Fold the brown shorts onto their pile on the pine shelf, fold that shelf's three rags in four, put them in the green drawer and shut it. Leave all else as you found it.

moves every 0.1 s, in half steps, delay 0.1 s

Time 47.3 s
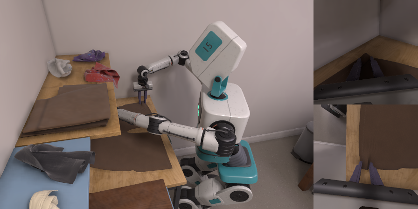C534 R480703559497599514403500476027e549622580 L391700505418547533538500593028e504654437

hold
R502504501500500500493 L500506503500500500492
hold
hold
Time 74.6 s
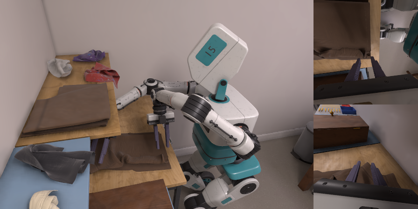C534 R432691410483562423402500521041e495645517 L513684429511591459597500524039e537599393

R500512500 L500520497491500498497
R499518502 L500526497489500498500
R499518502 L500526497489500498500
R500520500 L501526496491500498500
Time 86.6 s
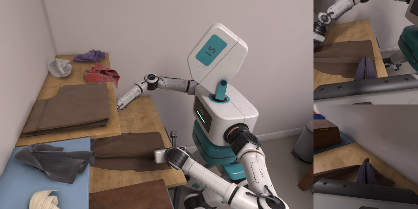C534 R412693425452550428417501556004e496641526 L511680422481563575597500524005e582638324

R498508499 L505518488485500495500
R498508499 L505520488485500495500
R498508499 L505520491487500497500
R498508499 L505520491486502498500
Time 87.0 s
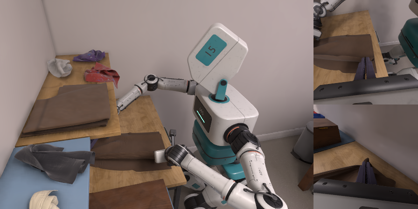C534 R412695424452550428417501556004e496643525 L512685419483572567597500524006e580636325

R498508499 L504520490484502497500
R497508500 L502522491485500495500
R497508500 L504524493485500495500
R498506499 L505524491485500495500e485482508
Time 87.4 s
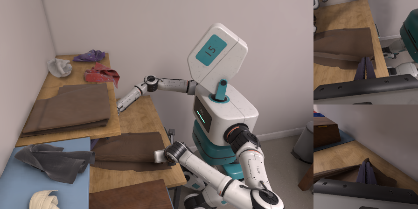C534 R412696424452550428417501556004e496644525 L512690417486580558597500524006e576634326

R498508499 L505526491485500495500
R497510500 L504526493485500495500
R497508500 L504528493485500495500
R498508499 L505522494489500498500
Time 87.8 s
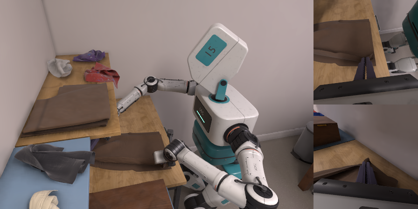C534 R412698424452550428417501556004e496645524 L513696416488586549597500524006e572631328

hold
hold
L500500500
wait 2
R499500502502502501510 L501498498498500499507
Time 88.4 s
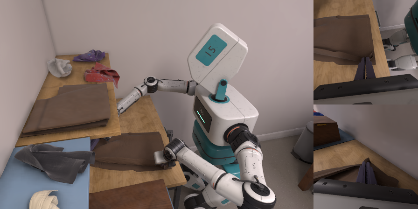C534 R412698424452550428417501556004e496646524 L513697415488587547597500524005e572630328

R499498502500500500519 L501498498498500499518
R498498499500500500500 L501496498
R497498500500500500529 L501496498498500499530
R503494497
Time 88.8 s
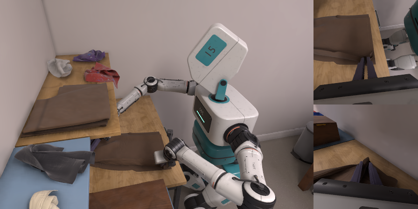C534 R412698424451550429417500557033e496645524 L514696415489588546597500524021e572630328

R502492501500500500504 L498494499498500499508
R504476511 L501482496
R509460523500500500505 L507468492499500502505
R512456529 L508462491499500502500
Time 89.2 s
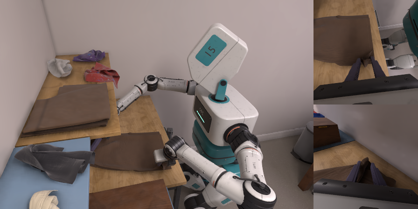C534 R413692426451550428417500556044e496641528 L514692414489588545597500524045e573629328

R515464529 L505464491498500499504
R516476530 L504464493498500499500
R519486533500500500504 L502462494497500500503
R524490534500498500500 L502462494
